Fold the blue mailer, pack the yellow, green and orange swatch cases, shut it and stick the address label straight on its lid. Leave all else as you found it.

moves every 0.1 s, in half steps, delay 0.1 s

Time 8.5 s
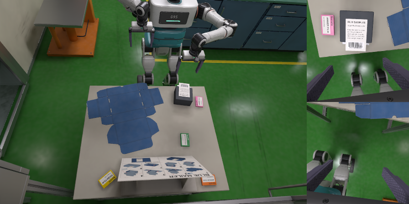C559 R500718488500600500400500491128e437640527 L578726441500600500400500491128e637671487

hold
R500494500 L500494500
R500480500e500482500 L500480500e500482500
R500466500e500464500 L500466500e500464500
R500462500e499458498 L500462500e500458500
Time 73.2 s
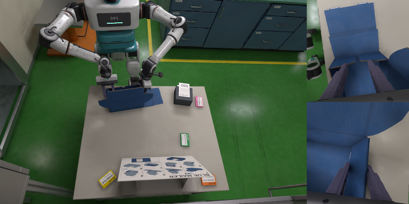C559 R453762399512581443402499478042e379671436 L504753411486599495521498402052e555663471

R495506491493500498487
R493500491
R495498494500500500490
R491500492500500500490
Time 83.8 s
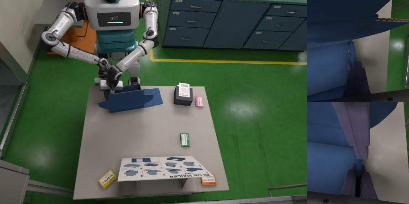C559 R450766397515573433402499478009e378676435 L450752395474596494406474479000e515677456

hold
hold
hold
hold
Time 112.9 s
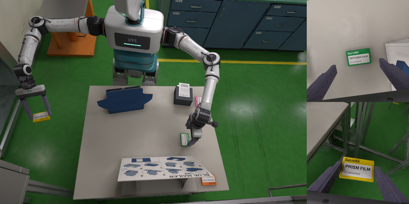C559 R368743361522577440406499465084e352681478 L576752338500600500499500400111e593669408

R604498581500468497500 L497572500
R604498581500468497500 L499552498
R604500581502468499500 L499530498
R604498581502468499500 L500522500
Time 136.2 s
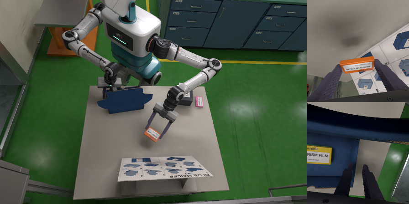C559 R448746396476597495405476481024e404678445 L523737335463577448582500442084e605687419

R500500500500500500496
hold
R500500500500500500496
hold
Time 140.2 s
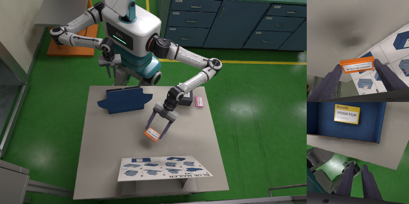C559 R455739434500600500402500481020e384683457 L523737335463577448582500442084e605687419

Re495454504
R502500499e498444504
Re501448504
hold
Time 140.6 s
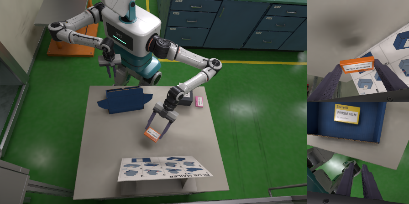C559 R455739434500600500402500481020e384674458 L523737335463577448582500442084e605687419

hold
hold
B500500501
B500500505
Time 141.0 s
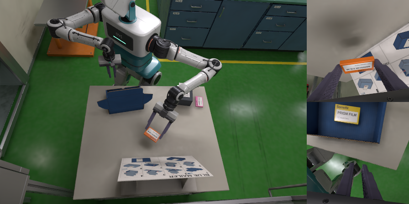C559 R455739434500600500402500481020e384671458 L523737335463577448582500442084e605687419

B500500512
B500500518
B500500524
R500500500500498500500 L501500502 B500500531
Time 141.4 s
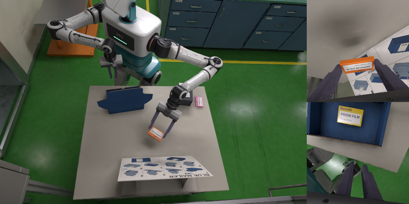C559 R457739432500600500403500476020e385671455 L529737336465577446584500446084e607687423

B500500537
L503500500 B500500542
B500500547
B500500553
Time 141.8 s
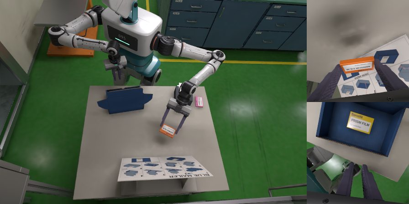C559 R465739429500600500407500464020e390671443 L548737342472577442590500456084e613687437

B500500558
B500500562
L501500502 B500500566
B500500569
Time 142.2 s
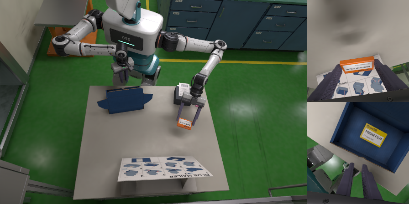C559 R478739424500600500416500445020e403671421 L577737358485577438597500476084e622687467

R501500502 B500500573
B500500576
B500500578
B500500579
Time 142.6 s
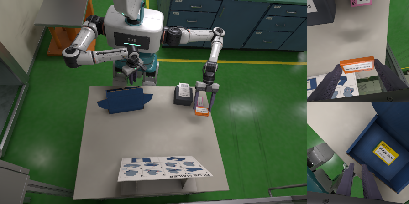C559 R492739423500600500429500429020e416671407 L602737378498577436600500496084e624687490

B500500581
B500500582
B500500583
B500500582
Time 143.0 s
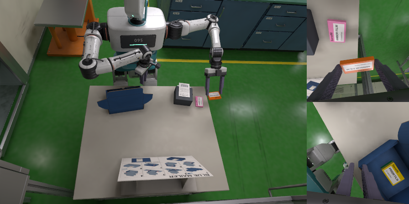C559 R510739426500600500452500412020e446671388 L629737415516577438597500525084e617687532

B500500582
B500500581
B500500579
B500500576
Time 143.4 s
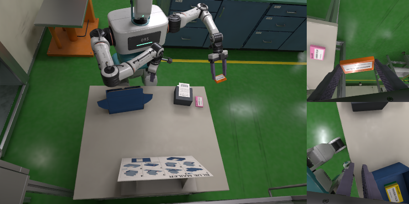C559 R524739432500600500473500404020e466671381 L642737447529577443589500546084e607687555

B500500574
B500500571
B500500567
B500500563
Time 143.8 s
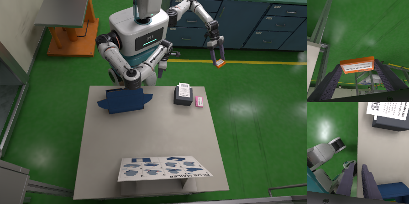C559 R537739442500600500498500400020e497671379 L648737487543577452575500567084e584687585

B500500560
B500500555
B500500550
B500500544
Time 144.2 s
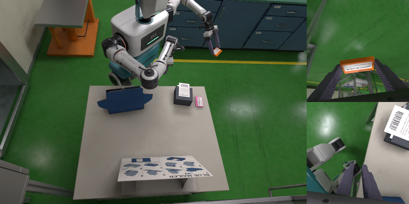C559 R544739451500600500515500401020e516671381 L646737514550577460562500578084e566687600

L502500499 B500500539
B500500533
B500500527
L499500498 B500500521
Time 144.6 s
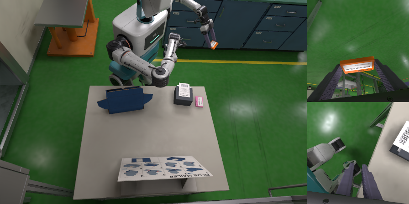C559 R548739457500600500526500403020e528671385 L643737530554577466553500585084e554687607

B500500514
R500500497 L500500497 B500500508
B499500501
B496500492
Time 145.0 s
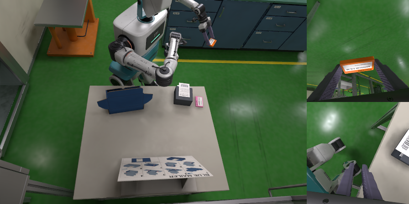C559 R549739458500600500528500404020e530671386 L642737534555577467551500586084e551687609

B490500480
B484501469
R497498500500502500500 L499498498 B479501459
B474501450
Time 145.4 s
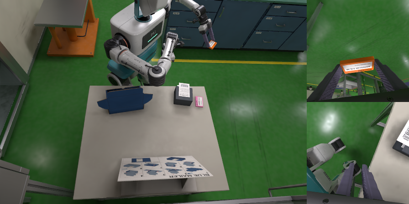C559 R542739457500600500521500402020e521671386 L640737526553577464557500582084e554687607

B470501441
L499498498 B467502435
B464502430
B462503426
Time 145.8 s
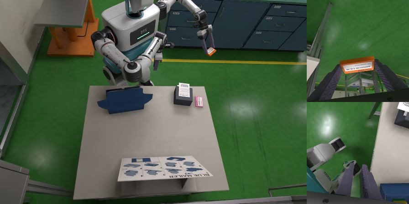C559 R522739457500600500499500400020e483671392 L632737502544577453573500568084e567687600

B461503424
B462503424
B463503426
B464502429
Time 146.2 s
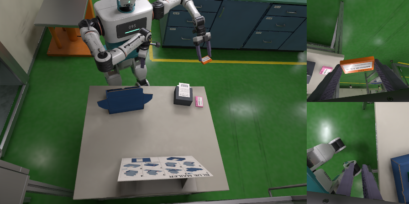C559 R502739461500600500478500402020e455671403 L620737482533577445586500551084e575687593

B467502434
B470502441
B474501449
B479501458
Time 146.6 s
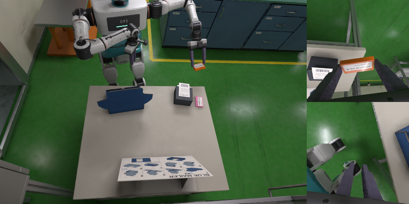C559 R485739468500600500460500409020e427671422 L605737466522577440594500534084e583687582

L500500500 B484501468
B489500479
L501500502 B495500490
R502502499 L502500503
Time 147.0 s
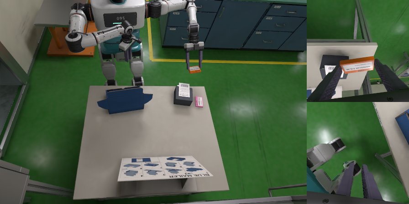C559 R478739472500600500452500412020e414671433 L597737460516577438597500525084e586687577

hold
R501500502
hold
hold
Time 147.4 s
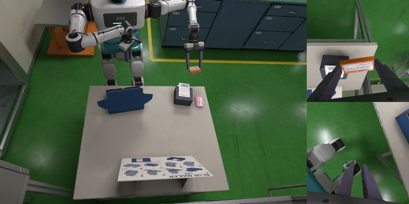C559 R478739472500600500452500412020e414671434 L597737460516577438597500525084e586687577

hold
R484486457499492493500 L454502477
R465474413499482488503 L407502456
R455470398499480486500 L387500446
R460470400499480486505 L390502447500502500500
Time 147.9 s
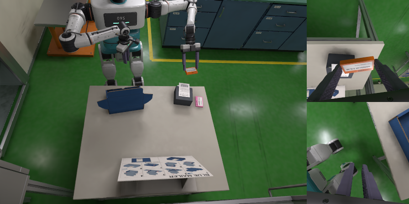C559 R475736463505600500458502409020e403671433 L588738455516577438597500525084e589685571

R462470403497480487500 L392504450
R461470401496480485500 L392502450500502503500
R460470400496478485500 L391502448
R461470401497478487504e440502521 L392502447e501470342
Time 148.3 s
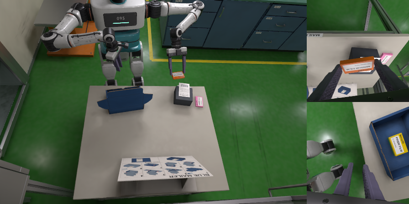C559 R464728438518598500474505403025e377675437 L560738443516577438597500524084e598679537

R461470401496480488500 L392502447498502501500e482468341
R461470401495480487500 L394502449e463474346
R461470401496480485500 L391504451e444484351
R460470400497480487503 L391502448
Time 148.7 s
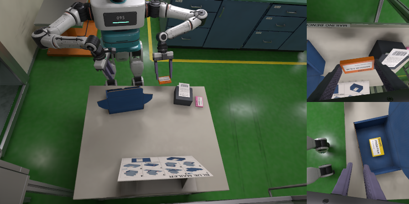C559 R455722416528596502491505401029e368676441 L536739431515577437597500524084e590673502

R460468400497478487500 L391500448500502500500
R461470401496478485500 L391502451e410496388
R461478401496480485500 L389502449e406496403
R462486403495480487500 L392502450
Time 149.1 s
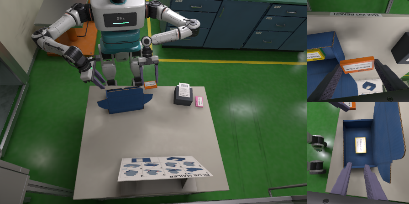C559 R447715396537593506505504400032e369676440 L515739421515577438597500524084e576673482

R465500413496482488500 L404502456498504501500
R468512423495484491500 L418500463
R475514439497488492500 L419500462
R487508467498494497500 L409502455e411504461
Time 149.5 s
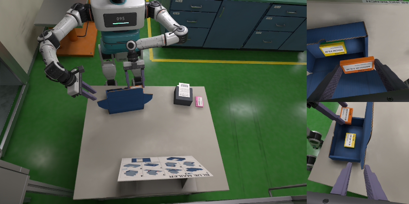C559 R438715377545589510520502402032e379675436 L494740411515576437597500522084e556674467

L411502458e411500468
L447500478e446502484
L485498494
L502498499500502503500
